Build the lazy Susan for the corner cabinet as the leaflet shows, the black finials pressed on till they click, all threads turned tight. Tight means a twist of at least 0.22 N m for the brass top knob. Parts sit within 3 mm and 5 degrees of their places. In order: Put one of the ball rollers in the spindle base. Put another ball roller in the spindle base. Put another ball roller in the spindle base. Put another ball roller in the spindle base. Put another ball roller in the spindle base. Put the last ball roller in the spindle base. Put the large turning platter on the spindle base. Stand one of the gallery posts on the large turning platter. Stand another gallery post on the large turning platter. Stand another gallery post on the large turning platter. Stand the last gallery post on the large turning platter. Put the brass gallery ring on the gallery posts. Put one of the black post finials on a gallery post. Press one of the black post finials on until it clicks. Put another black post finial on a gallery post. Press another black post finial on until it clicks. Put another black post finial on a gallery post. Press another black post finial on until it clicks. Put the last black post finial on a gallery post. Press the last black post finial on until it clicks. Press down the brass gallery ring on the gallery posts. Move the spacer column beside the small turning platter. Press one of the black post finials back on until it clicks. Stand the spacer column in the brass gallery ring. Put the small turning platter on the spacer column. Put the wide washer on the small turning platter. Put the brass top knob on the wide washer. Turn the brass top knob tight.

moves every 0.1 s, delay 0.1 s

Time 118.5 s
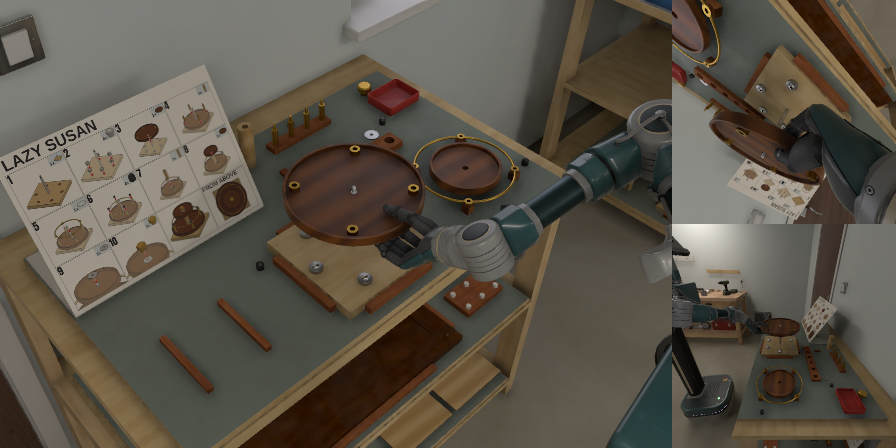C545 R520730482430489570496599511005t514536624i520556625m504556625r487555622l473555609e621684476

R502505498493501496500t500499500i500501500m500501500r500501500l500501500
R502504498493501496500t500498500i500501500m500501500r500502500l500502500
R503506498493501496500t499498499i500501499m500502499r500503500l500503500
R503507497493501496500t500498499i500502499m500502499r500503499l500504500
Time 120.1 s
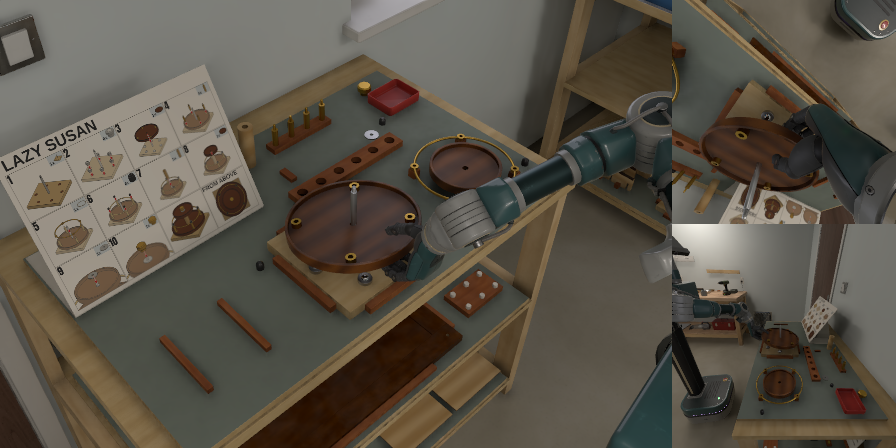C545 R524745480436537567526593473026t515526624i521567625m504568625r487568622l473570609e619680476

R503507496496500496500
R503507496496500496500l500499500
R502507495496500496500
R502507495496500497500
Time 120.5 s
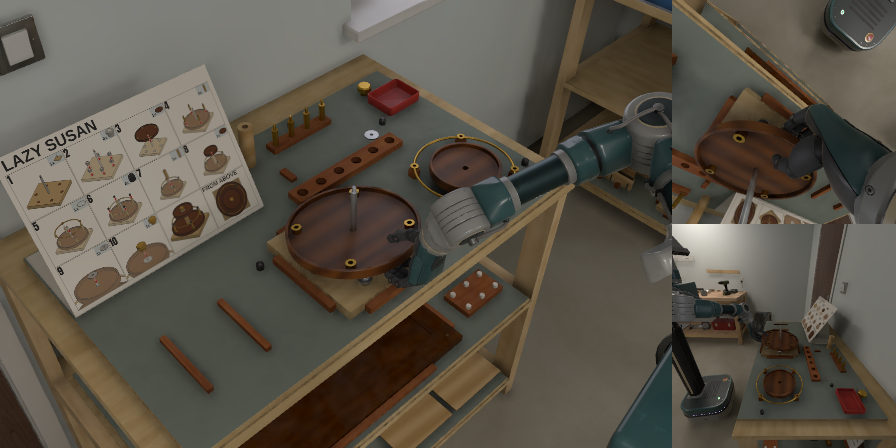C545 R525748479438545564531589467026t515526624i521567625m504567625r487568622l473571609e617680476

R503507496496500497500
R503506496497500497500
R504506495498500497500
R505506494498500498500
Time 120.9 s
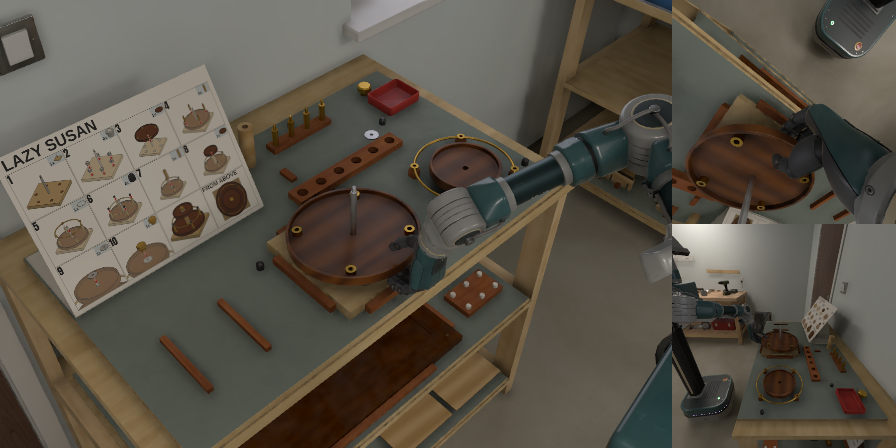C545 R526752477441552562536586463026t515526624i521567625m504568625r487569622l473570609e616681476

R507505491
R508501489499500499500r500499500
R511493487498500498500e505493499
R513485485496500497500e509491499
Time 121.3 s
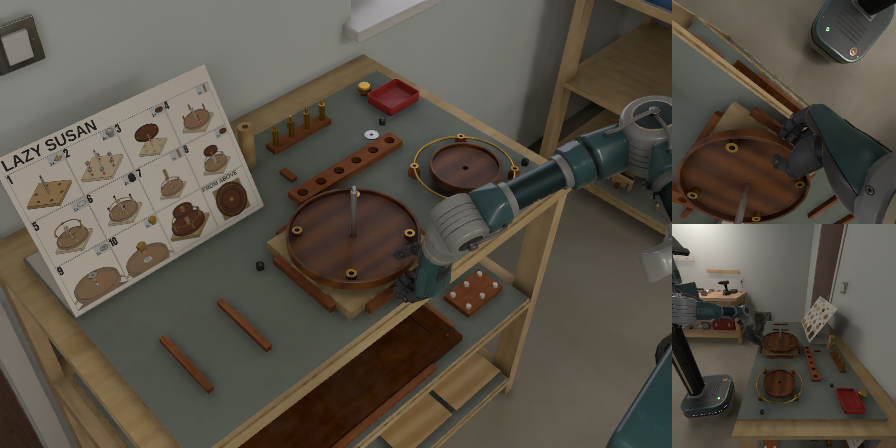C545 R529754474442554561538584461027t515526624i521567625m504569625r487568622l473570609e617682476

R513482485495500496500e509492499
R511482487495500495500e507491499
R506489492
R502496496
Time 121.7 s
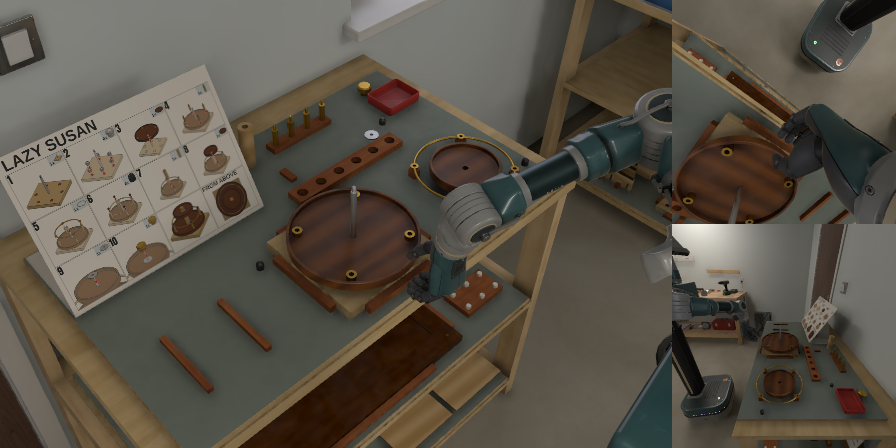C545 R534748469445561557542579456026t515526624i521567625m504567625r487568622l473570609e620678475

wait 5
R500500499
hold
hold
hold
R500491498
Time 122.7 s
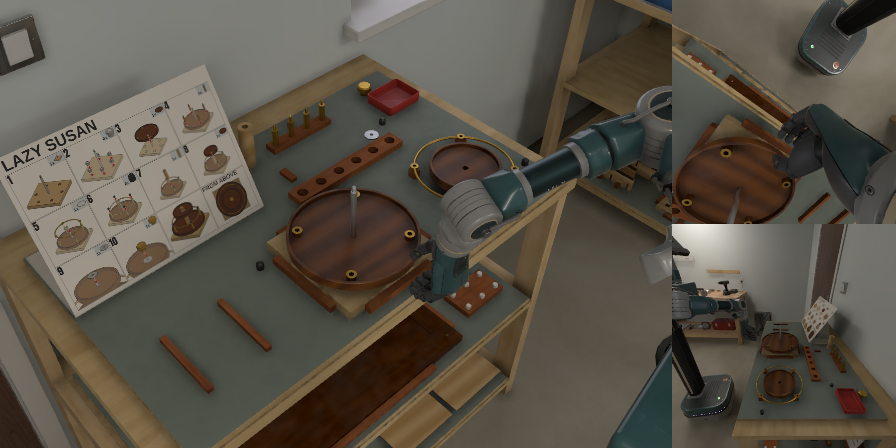C545 R535747468446562556543578455026t515526624i521567625m504567625r487568622l473570609e621677475

R500483498
R500481499
R500484499
R500490499
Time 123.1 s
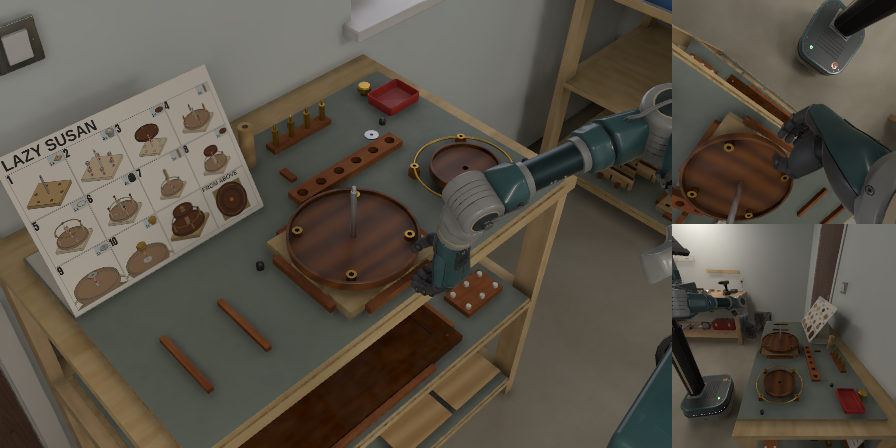C545 R535742468446562556543578455026t515526624i521567625m504567625r487568622l473570609e621676475

hold
hold
hold
B502498499
B508494498
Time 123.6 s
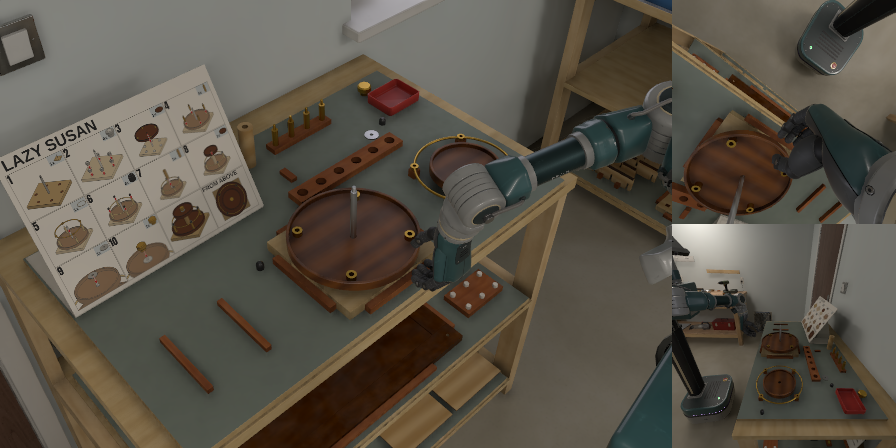C545 R535740468446562556543578455026t515526624i521567625m504567625r487568622l473570609e622675475

B516487496
B525480493
B533473491
B540467489
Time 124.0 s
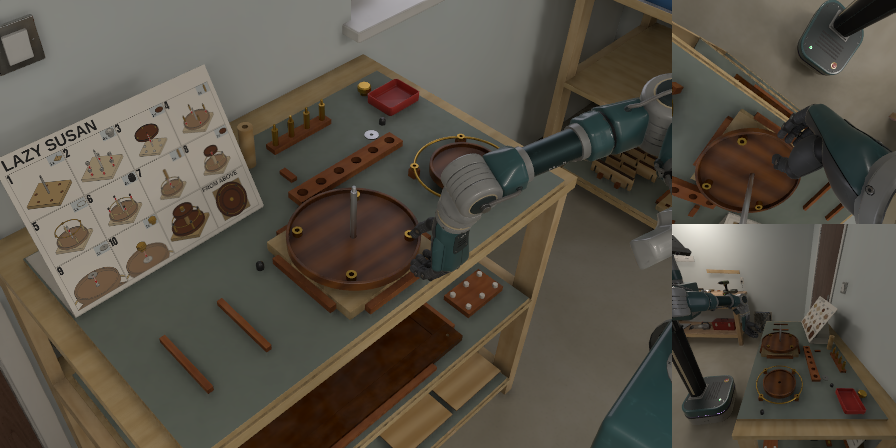C545 R535739476446562557542578455026t515526624i521567625m504567625r487568622l473570609e622675482

B545463488
B548459486
B551457486
B552456485
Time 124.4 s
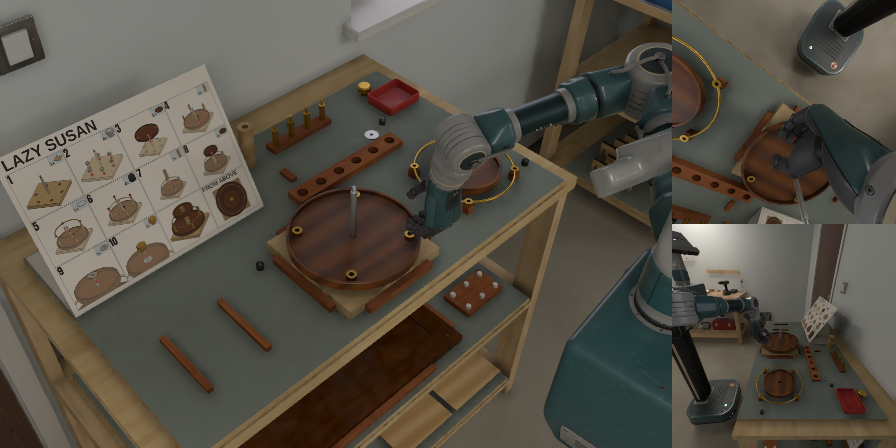C545 R535740502449562559541578453026t515526624i521567625m504567625r487568622l473570609e622675505

B553456485
B551457485
B548460487
B544464488
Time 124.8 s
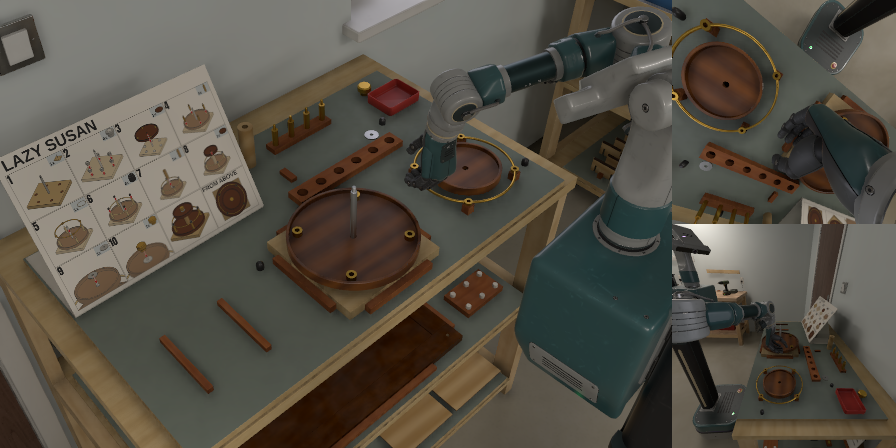C545 R536740534451562561539578451026t515526624i521567625m504567625r487568622l473570609e623675532

B539468489
B532473491
B524480493
B516487495
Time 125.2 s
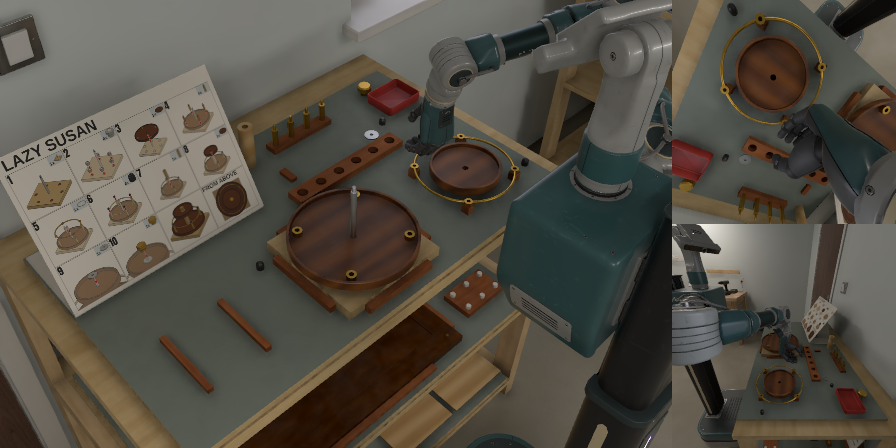C545 R538740558453562563537578450026t515526624i521567625m504567625r487568622l473570609e625675553

B508494497
hold
hold
hold
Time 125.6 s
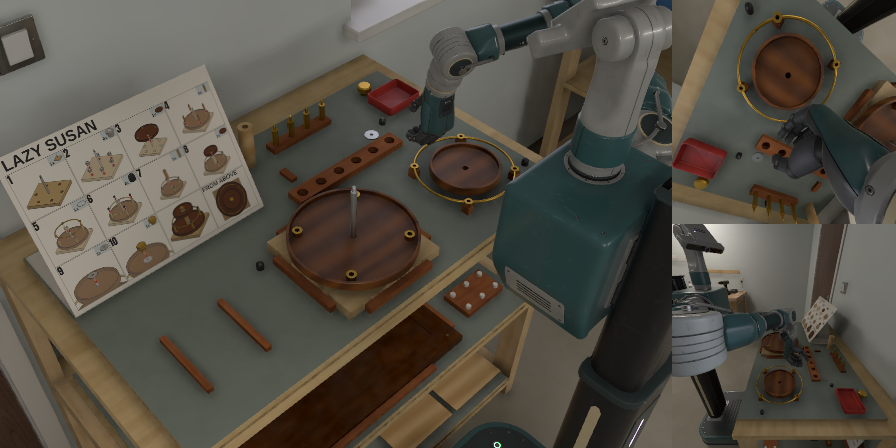C545 R539740564454562563537578450026t515526624i521567625m504567625r487568622l473570609e626675559

hold
R500500500
Rt500498501i499503501m500499499
Rt500489503i498514503m500488491r500493496l500498499
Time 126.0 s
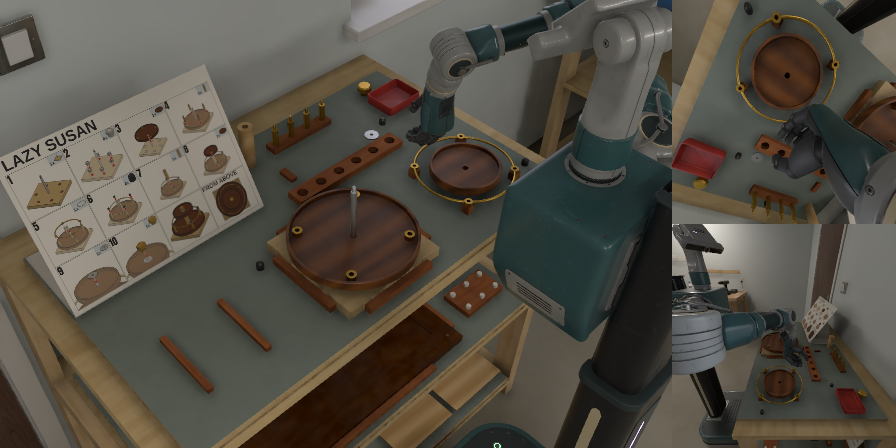C545 R539740563454562563537578450026t515526624i521567625m504567625r487568622l473570609e626675558

Rt500475502i496527502m501477473r501480482l504483492
Rt500468499i495532498m502479459r502472462l507470474
Rt501472496i496524495m501490464r503480455l506473457
Rm501498477r501493464l502488461
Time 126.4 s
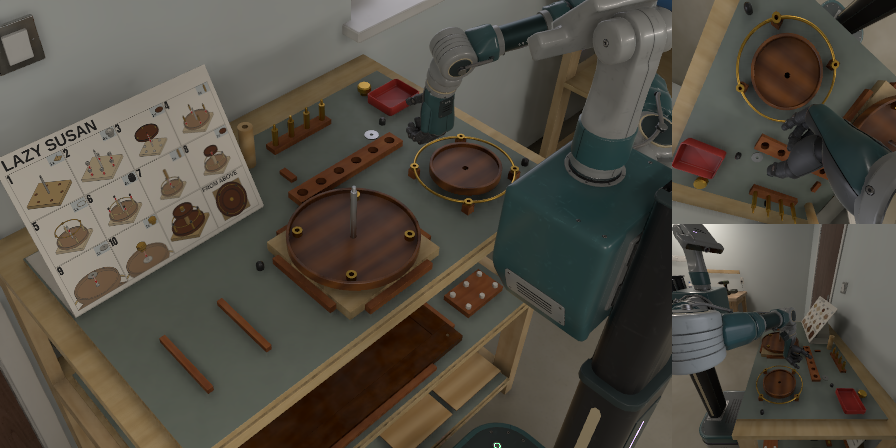C545 R539740563454562563537578450050t514504626i517593627m505545599r489547603l477552600e626675558

Rm500500490r500502485l500499477
Rr500500496
Rm500500498r500500498
Rl500500498
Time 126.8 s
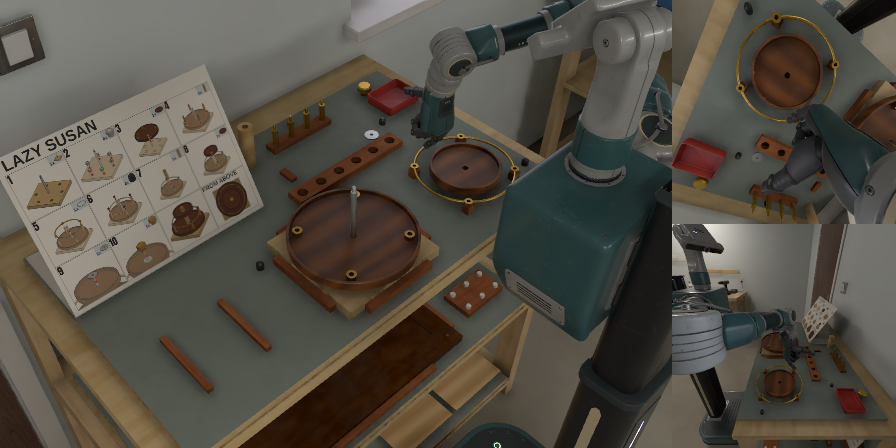C545 R539740563454562563537578450072t515488623i515606623m506544575r490540569l479539561e626675558

Rr500500498
Rr500500498
hold
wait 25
R499489499500498499500t500505502i500496502
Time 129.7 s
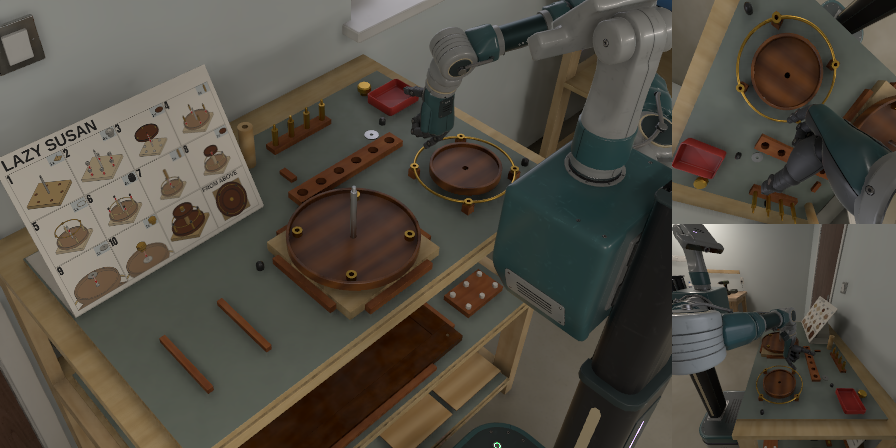C545 R539740563454562563537578450072t515487623i515606623m506544574r490540566l478539559e626675558

R497479501499496497500t500513502i500486502
R494481503498492494500t500517502i500482502
R491490505498487491500t500513500
R490497507498485489500t500509500i500490500
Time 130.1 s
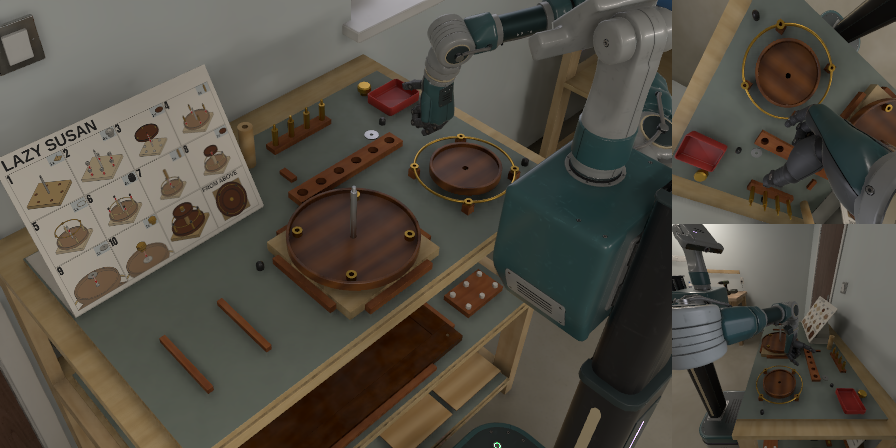C545 R538734564453565559543576451054t515499625i515593626m506544574r490540566l478539559e625672558

R490500507497485488500t500510500i500489500
R490502507497485488500t500513500i500489500
R489501507497485489500i500489500
R489501507497485489500t500509500i500488500
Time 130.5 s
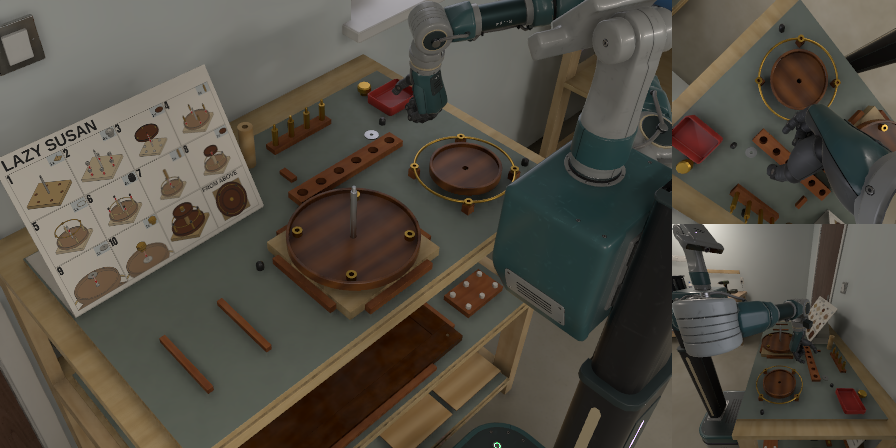C545 R534734567452574547562566459037t515510625i515581626m506544574r490540566l478539559e616671559

R489501507498485489500t500509500i500494500
R489502507498485489500t500509500i500494500
R489502507498484489500t500504499i500492499m500500499
R489501506497484489500i500497500m501500500
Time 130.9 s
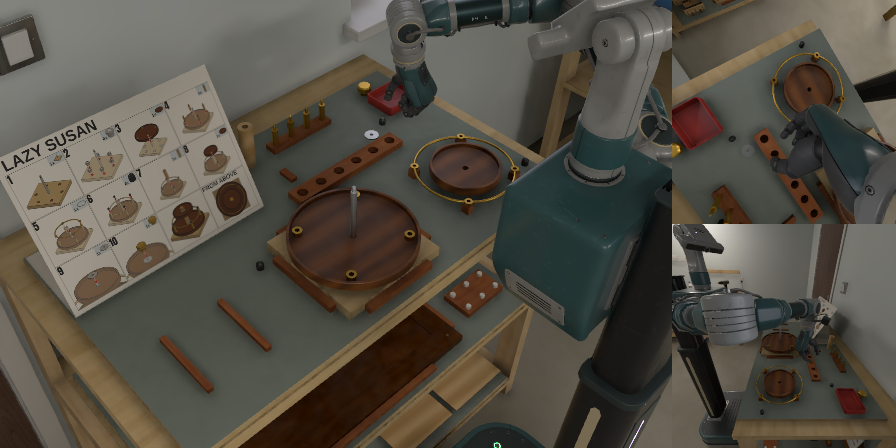C545 R529735570457584532582551475018t515523625i515570626m506543574r490540566l478539559e606670558

R489501506497485489500t500504499i500496499m501500500
R488501507498485489500t500502500i500502500m500500501
R488502507499484489500e472499494
R488502507499484489500e473499493
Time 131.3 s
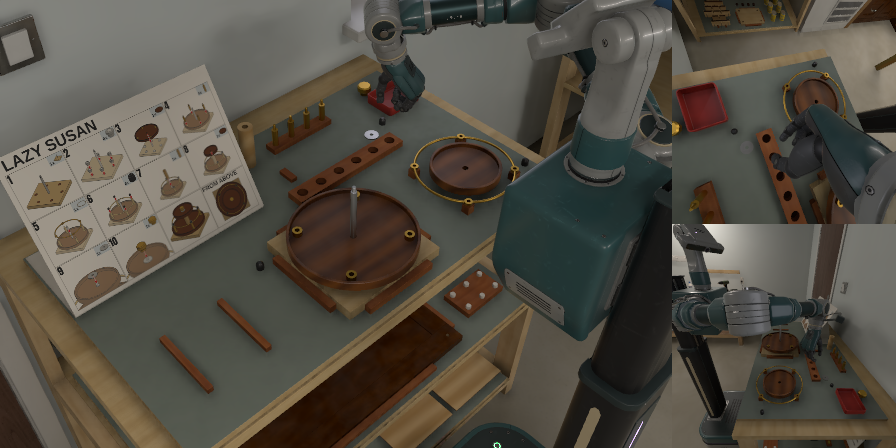C545 R525736573464591520592538490012t515526624i516565625m507543574r490540566l478539559e595671557

R488501507499484490500e474501493
R488502507499484491500e476503493
R488502506499483491500
R488502506499483491500
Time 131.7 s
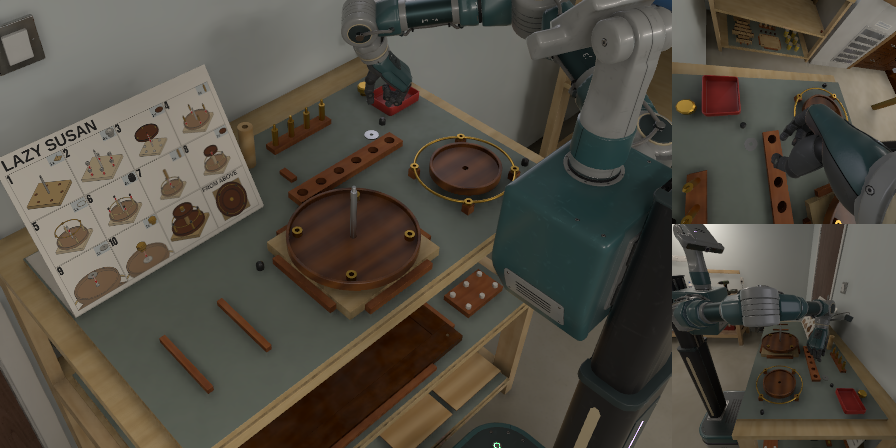C545 R519737576476597510596522515013t515527624i516566625m506544575r490540566l478539559e585670553

R487502507499483492500
R488502507500482493500
R488502507500482493500
R488502506500482494500
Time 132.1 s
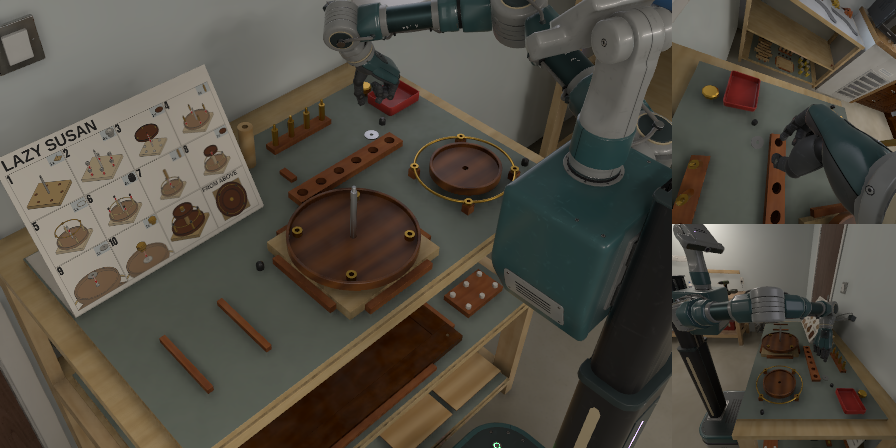C545 R514738579487599503591511539013t515527624i516566625m506544575r490540566l478539559e576672550

R487502506500482494500
R487502507501481495500
R487502507501481496500
R488503507501481497500
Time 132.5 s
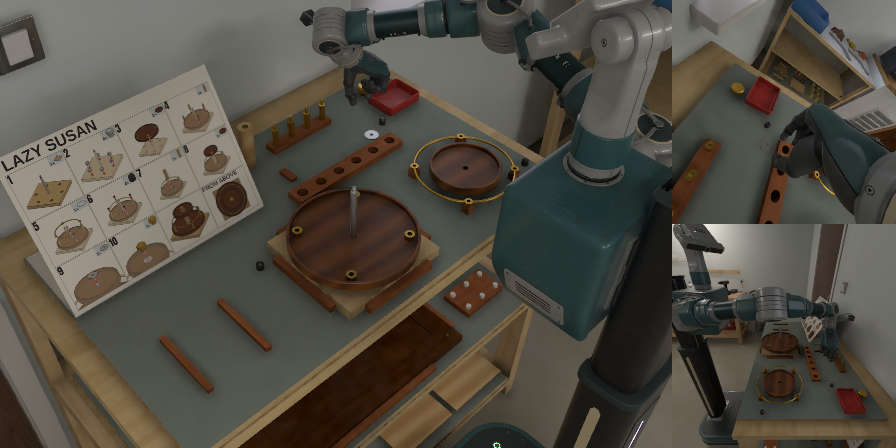C545 R509739583495600500578504562013t515527624i516566625m506544575r490540566l478539559e570673547

R488503506501481497500
R488502506501481498500
R488502506500481499500
R488502507500481500500
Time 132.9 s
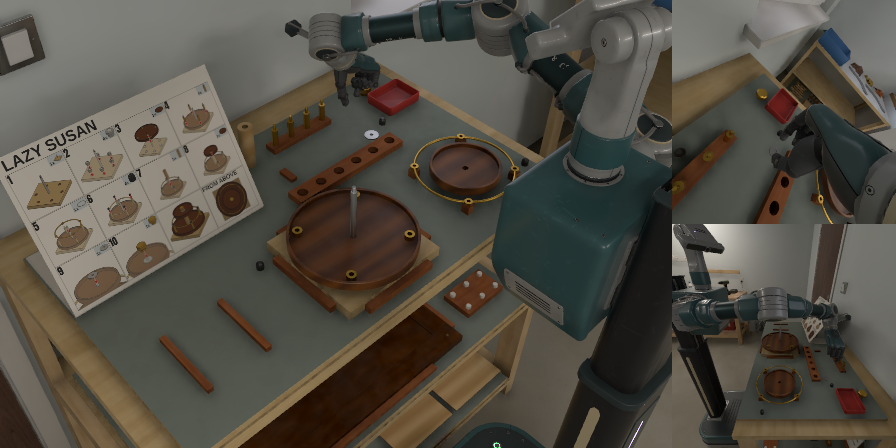C545 R504741586500600500558500581013t515527624i516566625m506544575r490540566l478539559e569673546

R488502507501481500500
R488501507501481500500
R488502506501481500500
R488502506500481501500
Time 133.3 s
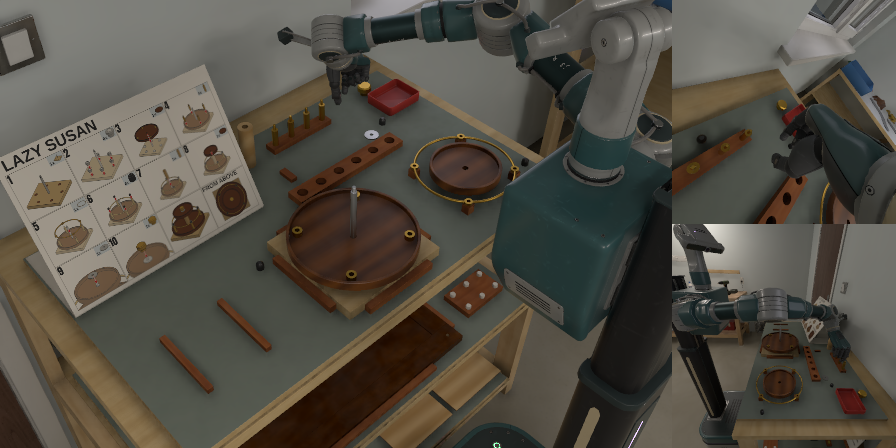C545 R499742589501600500533500594013t515527624i516566625m506544575r490540566l478539559e570674547

R488502506500480501500
R488502507501481501500
R488502506501481500500
R488502506501481500500
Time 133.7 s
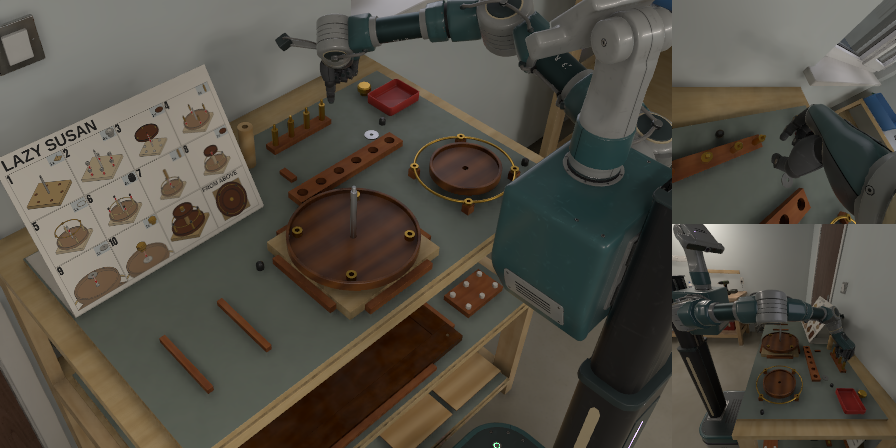C545 R493743593500600500505500600013t515527624i516566625m506544575r490540566l478539559e572675548

R490502506500482501500
R493505505500487501500
R495507503500492500500
R497505500501496500500
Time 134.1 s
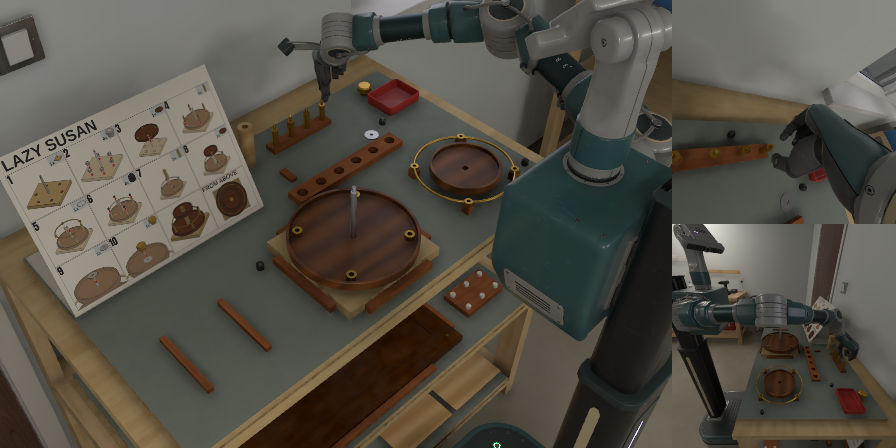C545 R489745596500600500481500598013t515527624i516566625m506544575r490540566l478539559e573677549

R499502498
hold
hold
R500499499500500500500
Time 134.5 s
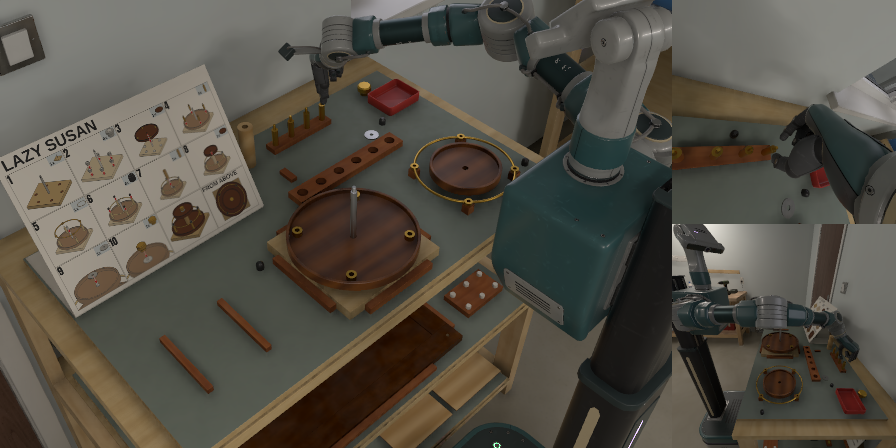C545 R488747596500600500477500597013t515527624i516566625m506544575r490540566l478539559e573678550

hold
hold
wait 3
R501499497
hold
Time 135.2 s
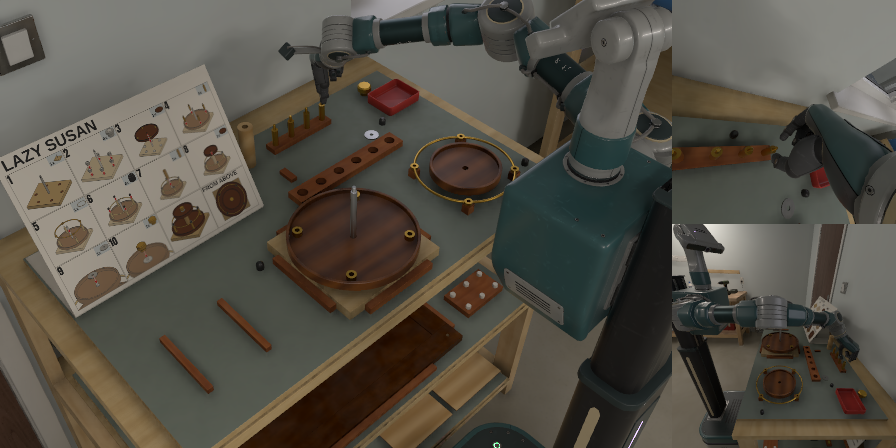C545 R488747596500600500477500597013t515527624i516566625m506544575r490540566l478539559e573678549

hold
hold
R500509499
R499518499500500499500
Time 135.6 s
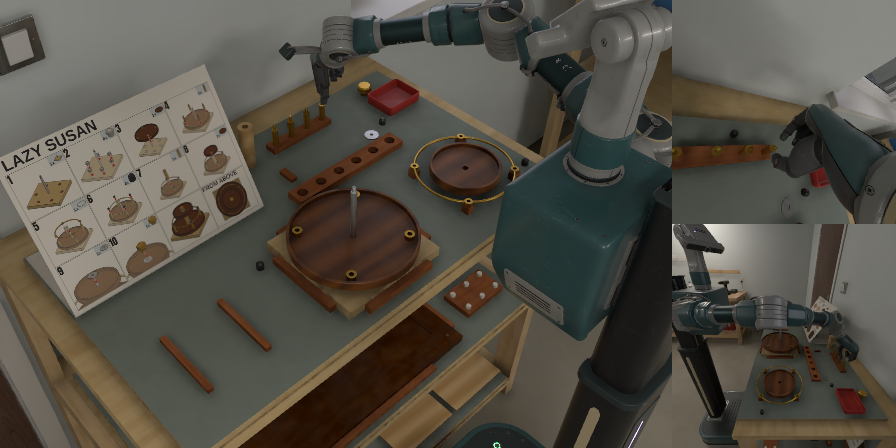C545 R488747596500600500477500597013t515527624i516566625m506544575r490540566l478539559e573678550

R500522499
R500517499
R501510498
R500503498
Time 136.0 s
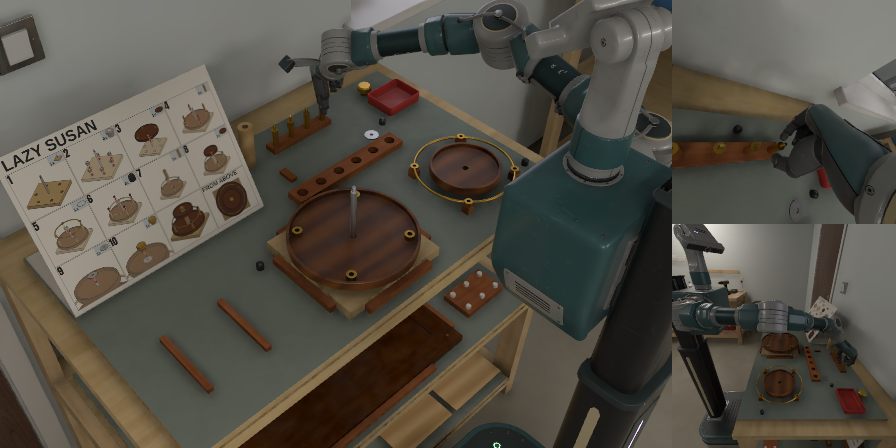C545 R488755596501600500477500597013t515527624i516566625m506544575r490540566l478539559e572682549

hold
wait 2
Rt500504500i500496500
hold
Rt500504500i500495500
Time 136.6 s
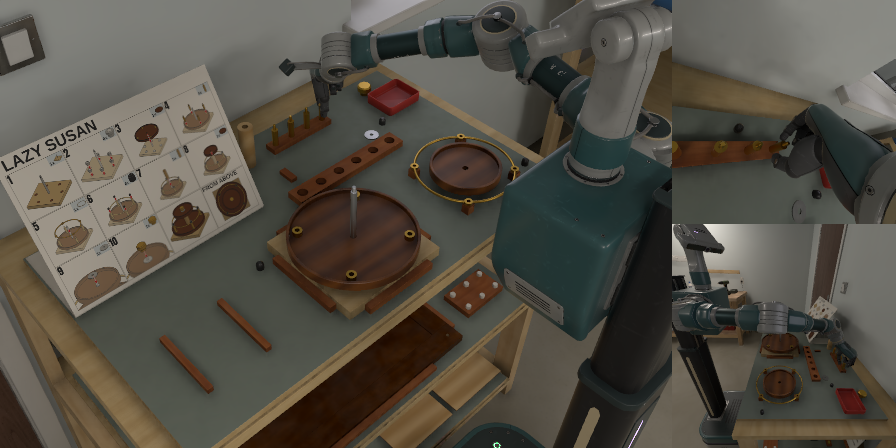C545 R488756596501600500477500597012t515528624i516566625m506544575r490540566l478539559e571683549

Rt500504500i500495500
Ri500495500
Rt499503500i500495500
Rt499501500i500499500
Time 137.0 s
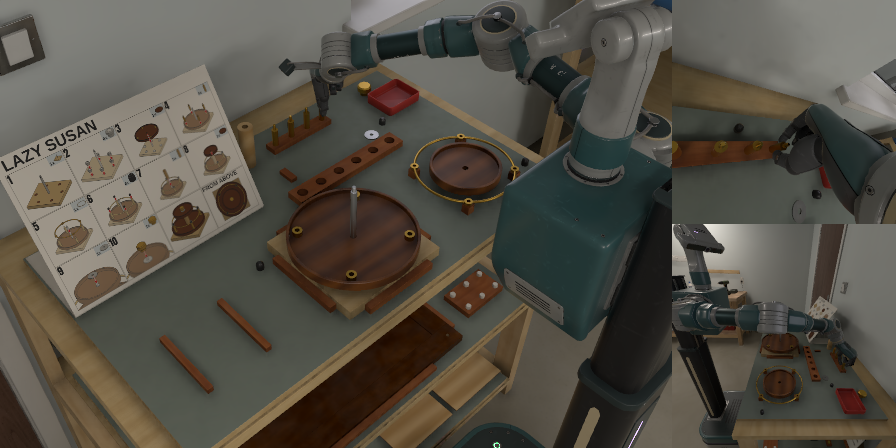C545 R488756596501600500477500597005t516532624i516560626m506543575r490540566l478539559e571683549

Rt500504499i501495498m500500499
Rt501509497i501491496m500500497r500500498l501501498
Rt502513496i502487495r500500497
R500492498m500500497r500500497l501501497
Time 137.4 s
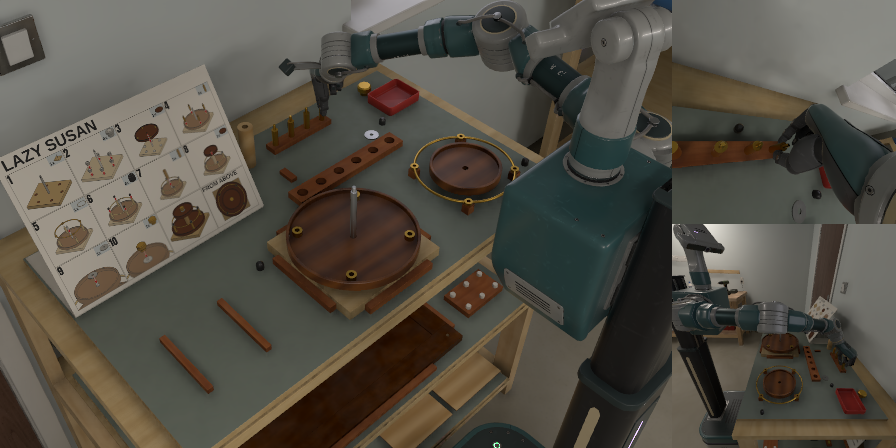C545 R488756596501600500477500597003t515533624i516558625m506544574r490540566l478539559e571683549

R500479498m500500497r500500497
R500466494m500500497r500500497l500500498
R499459485500499500500m500500497r500500497l500500498
R498464471500497500500
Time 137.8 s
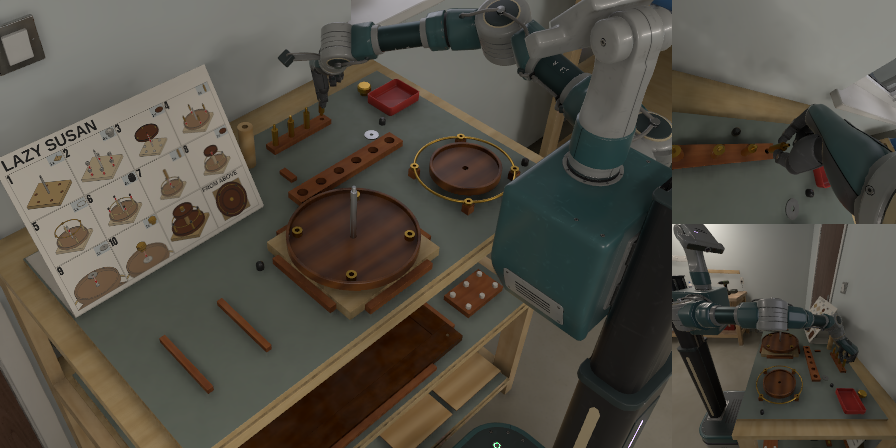C545 R488748595501600500477500597002t515534624i516558625m506544570r490540562l479540556e573679549

R496479456500495500500m500500497r500501497l500501498
R494493447500494500500e501485497
R493498445500494500500e497487495
R493499444500494500500m500500497r500501498l500501498
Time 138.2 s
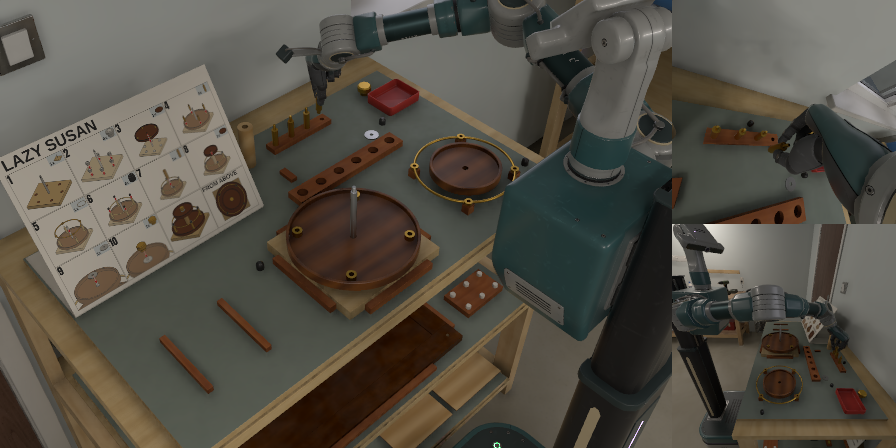C545 R487739582501600500472500596002t515534624i516558625m506544567r490540559l478541554e575670549

R494500444499494500500
R494500444499493500500
R494499445500493500500i502489496m500501498r500501499l500500499
R494499444500494500500
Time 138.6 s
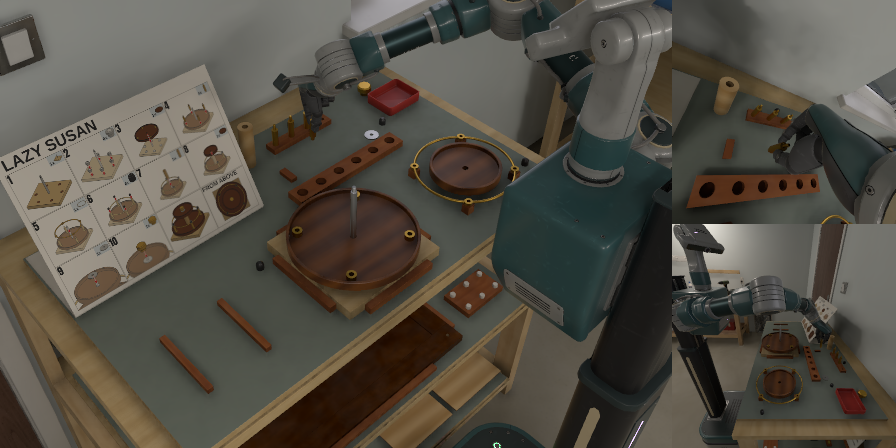C545 R485739556500600500463500593002t515534624i516558625m507544564r490541557l478542552e573666547

R494500444499494499500
R494500444499494499500t502512496r499501499
R495499444500494500500
R495499444500494500500
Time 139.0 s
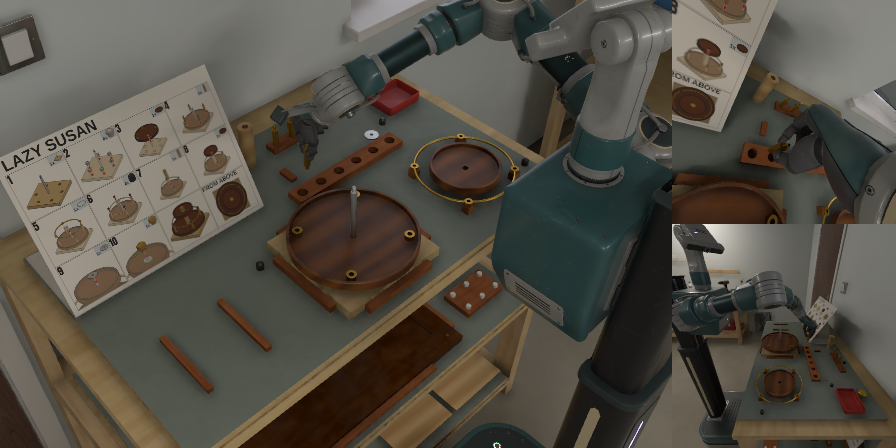C545 R483739533501600500454500589003t515534624i516558625m507545563r490542556l478542551e567663542

R494499445499494500500
R494500445499494500500
R495500447500494500500
R496501455500494500500
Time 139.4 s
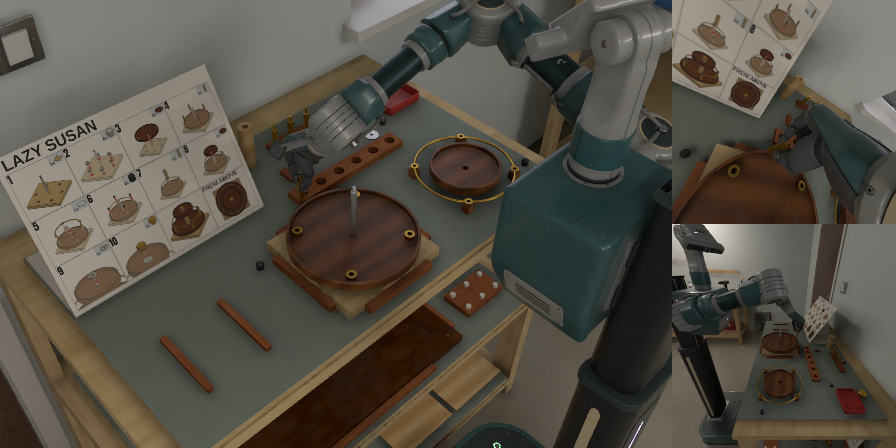C545 R481738510500600500447500585002t515534624i516558625m507545563r489543556l478542551e558662534

R497504468e486511491
R498505482499498500500e491516498
R499503493
hold
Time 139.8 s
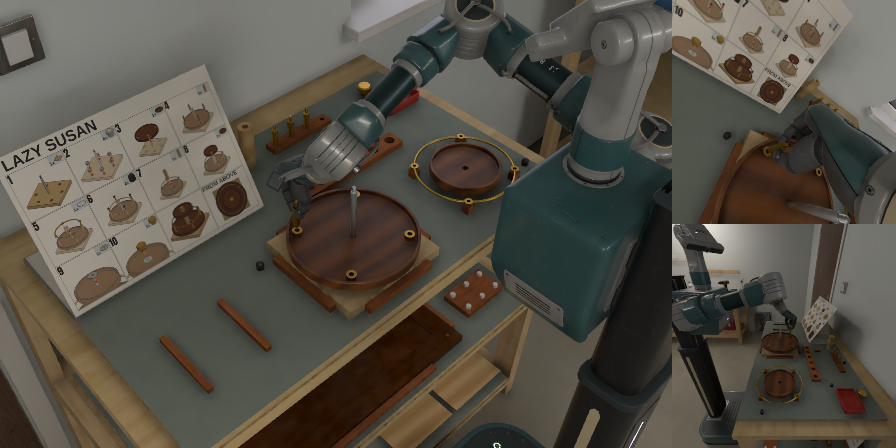C545 R479740496500600500442500581002t515534624i516558625m507545563r489543556l478542551e552665529

hold
hold
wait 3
R501500500
hold
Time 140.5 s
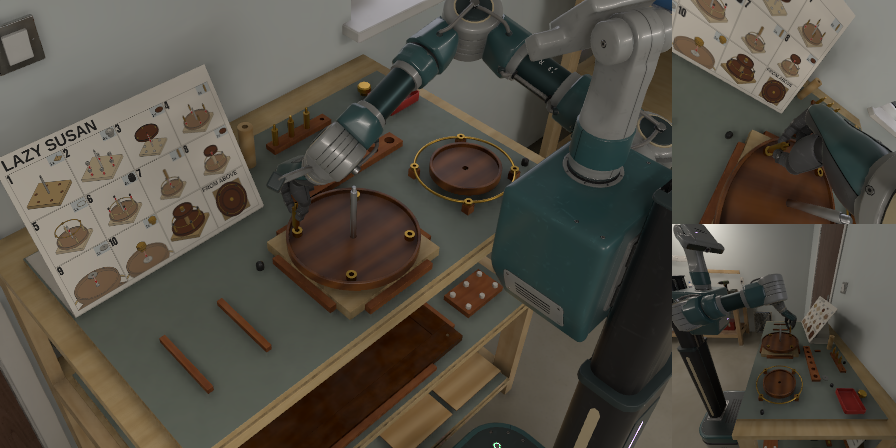C545 R479740496500600499442501581002t515534624i516558625m507545563r489543556l478542551e552666530

hold
hold
R500501500501500499500e498506500
R500503501501500498500e497510501
R500505501501500497500e497511501
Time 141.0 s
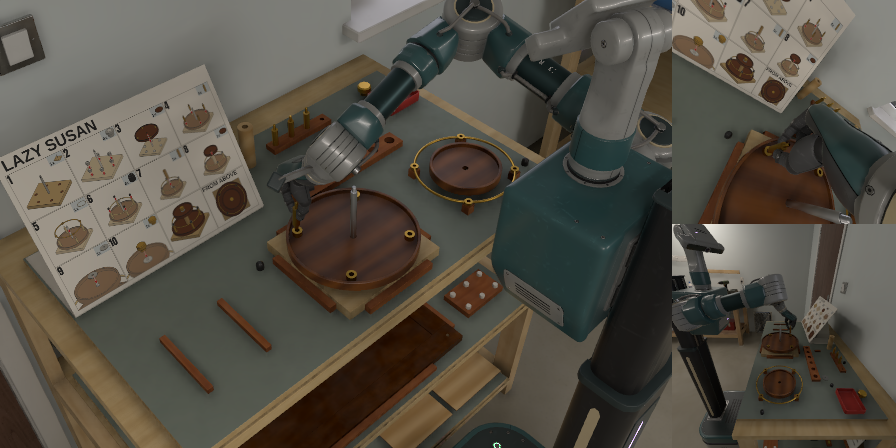C545 R479740496500600500442500581002t515534624i516558625m507545563r489543556l478542551e552666530

R500505501501500497500e497512501
R500505500e498513502
R500505500e499513503
Re500509503
